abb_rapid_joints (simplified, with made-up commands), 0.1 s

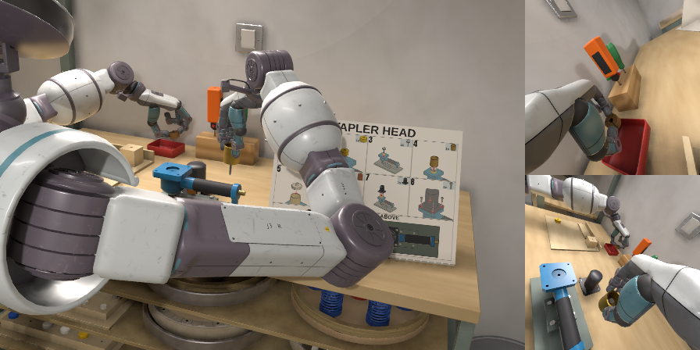R joints 104 35 -47 103 76 -83 5, 766 -43 165, 0 6 -100, 60 80 5, 32, tips 22 30 153, 34 81 155, 9 83 155. L joints 106 39 -50 54 97 -61 -45, 1015 330 57, 19 -20 -96, -67 69 -28, 12, tips 24 -35 133, 26 -80 135, 9 -56 78. Torso joints 288. Base. Camera -325 -712 594, 82 44 -37, 49 -87 6
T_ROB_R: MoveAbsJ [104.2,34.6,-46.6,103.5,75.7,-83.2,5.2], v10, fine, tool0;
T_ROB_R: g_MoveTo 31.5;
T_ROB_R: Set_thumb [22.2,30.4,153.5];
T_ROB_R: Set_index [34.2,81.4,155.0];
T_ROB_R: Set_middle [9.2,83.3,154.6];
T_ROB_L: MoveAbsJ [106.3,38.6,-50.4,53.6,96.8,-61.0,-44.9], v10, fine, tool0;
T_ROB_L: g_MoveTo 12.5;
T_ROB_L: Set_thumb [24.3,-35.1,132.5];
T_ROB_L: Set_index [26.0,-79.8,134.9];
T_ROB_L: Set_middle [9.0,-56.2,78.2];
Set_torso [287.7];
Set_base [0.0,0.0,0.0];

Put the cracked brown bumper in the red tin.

T_ROB_R: g_MoveTo 17.1;
T_ROB_R: Set_thumb [23.5,50.4,148.5];
T_ROB_R: Set_index [32.2,70.4,152.0];
T_ROB_R: Set_middle [8.6,75.1,151.8];
T_ROB_L: MoveAbsJ [106.3,38.7,-50.5,53.9,96.6,-60.9,-44.7], v20, fine, tool0;
T_ROB_L: g_MoveTo 0.0;
T_ROB_L: Set_thumb [25.2,-40.2,130.5];
T_ROB_L: Set_index [27.0,-72.8,131.9];
T_ROB_L: Set_middle [9.0,-56.2,77.3];
Set_base [0.1,0.2,0.0];
